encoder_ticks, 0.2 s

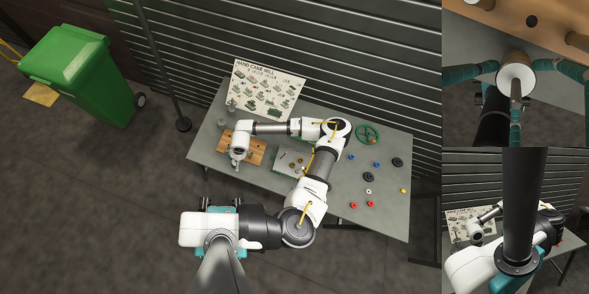R joints 85 37 -111 116 -105 70 21, 358 -78 77, 0 0 -100, -48 -88 0, 51, tips 0 -31 199, 27 16 200, -29 16 200. Torso joints 467. Base. Camera 34 -6 1146, 36 1 -93, 3 -100 0
3018,2465,783,3363,855,2849,2286,51,0,-31,199,27,16,200,-29,16,200,467,0,0,2048

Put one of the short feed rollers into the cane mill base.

3018,2465,783,3363,855,2849,2286,31,0,8,185,-21,-12,176,20,-12,177,467,0,0,2048
